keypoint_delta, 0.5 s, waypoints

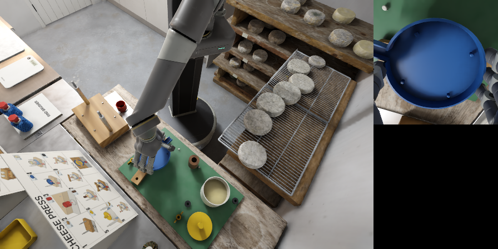R -109 769 277, 0 100 -1, -41 -1 -91, 141, tips 0 -84 176, 30 75 179, 0 80 178, -30 74 178. Base. Camera 856, 4 88 48, 100 -5 0

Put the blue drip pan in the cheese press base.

R415484673492499489507501515t500515504i500495501m500488502r500492501
